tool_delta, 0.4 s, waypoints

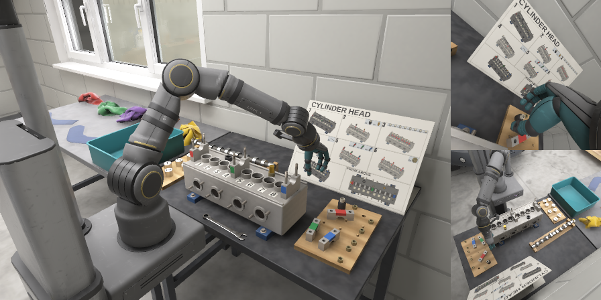R 249 501 852, 0 100 -1, 84 1 54, 33, tips 13 16 105, 20 62 106, 5 62 105. Base. Camera 1433, -2 44 90, 100 5 0

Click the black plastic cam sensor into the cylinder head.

R441565542499501508499t500500500i500500500m500500500 B500500500
